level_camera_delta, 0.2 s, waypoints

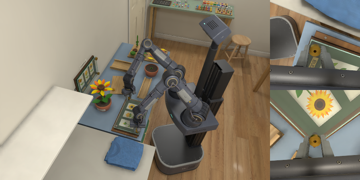R -26 1283 1140, 0 100 0, -80 0 -59, 24. L 47 1282 814, 0 100 0, -100 0 3, 24. Base. Camera 1335, 2 72 69, 100 -2 0

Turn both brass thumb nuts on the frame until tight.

R500500500500600500476 L499500500500603500476 B500500500
